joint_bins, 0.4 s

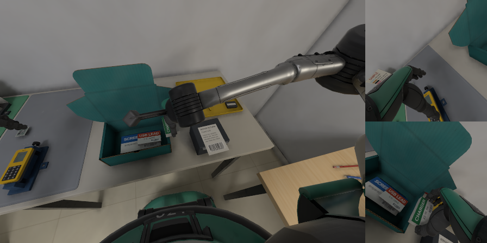R joints 103 37 -102 135 -131 83 -84, 384 -18 120, 0 0 -100, 99 13 0, 69, tips 16 3 124, 21 87 125, 4 87 125, -12 86 121, -28 83 109. L joints -7 36 48 131 56 -97 -4, 358 442 151, 0 0 -100, -100 0 0, 96, tips 15 12 123, 21 -106 124, 4 -106 125, -13 -107 122, -28 -104 102. Torso joints 234. Base. Head -9 47. Camera 137 -13 474, 57 -11 -81, -16 -99 2

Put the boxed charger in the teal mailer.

120 56 136 76 135 145 147 144 128 128 128 128 128 128 128 128 128 128 128 128 128 128 128 128 128 128 128 128 128 128 255 128 128 128 128 128 128 128 128 128 128 128 128 128 128 128 128 128 128 128 128 128
